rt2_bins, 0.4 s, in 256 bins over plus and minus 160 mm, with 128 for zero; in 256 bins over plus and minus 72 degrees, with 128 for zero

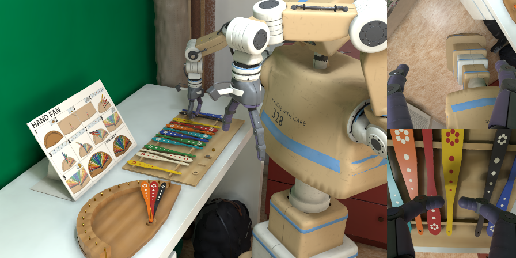R 51 -713 773, 0 0 -100, -77 -64 0, 18, tips 0 -18 130, 0 17 130. L 373 168 1168, 0 0 -100, 0 -100 0, 126, tips 0 75 146, 0 -74 147. Base. Camera 887 960 1678, -39 -80 -46, -90 44 0

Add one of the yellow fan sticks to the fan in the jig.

0 127 128 123 128 128 128 218 128 128 128 128 128 128 128 128 128 128 128 128 0 128 128 128 128 128 128 128 128 128
